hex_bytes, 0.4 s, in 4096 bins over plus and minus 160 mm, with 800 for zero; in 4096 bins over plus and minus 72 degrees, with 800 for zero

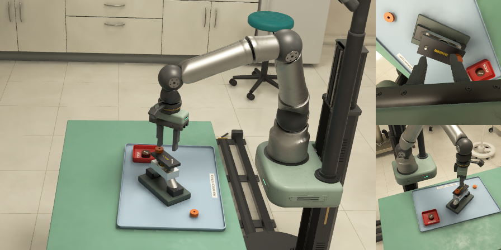R -5 929 1601, 0 100 0, -90 0 43, 41. Camera 1106, 3 47 88, 100 -6 0

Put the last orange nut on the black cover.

90165C8057FF7FD310A16
